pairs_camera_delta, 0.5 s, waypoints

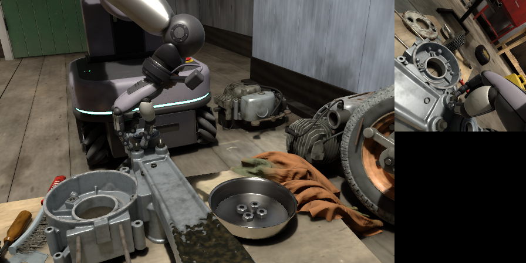R -108 20 612, 3 92 39, -97 12 -20, 4, tips 12 27 105, 13 51 106, 5 37 62, -8 34 55. Camera 465, -4 -92 -39

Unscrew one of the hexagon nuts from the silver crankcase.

position x=-2 y=+0 z=+1 rotation rx=-2.1 ry=-48.5 rz=-20.7 grip=-4 thumb thumb_x=+1 thumb_y=+7 thumb_z=-2 index index_x=+1 index_y=-7 index_z=-3 middle middle_x=+0 middle_y=+0 middle_z=-4 ring ring_x=+0 ring_y=+0 ring_z=-3
